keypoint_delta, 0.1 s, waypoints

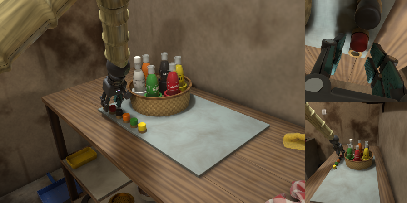R -211 525 1046, -28 87 41, -82 0 -57, 48. Camera 581, -3 45 89, 100 6 0

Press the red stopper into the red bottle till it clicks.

R500499499499500501500500501
